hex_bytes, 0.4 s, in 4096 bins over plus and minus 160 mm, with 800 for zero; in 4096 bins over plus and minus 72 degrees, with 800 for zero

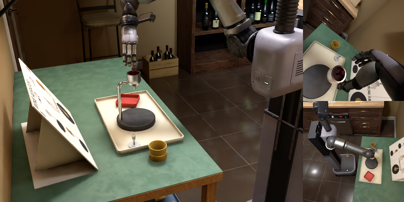R -75 407 1141, 0 100 0, -2 0 -100, 66, tips 13 0 104, 18 79 105, 3 79 105, -11 79 102. Base. Camera 666, -1 45 89, 100 3 0

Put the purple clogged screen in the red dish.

7F68058CF8008008005EB8018887FF8017778008017757FA7FF77E800800800800
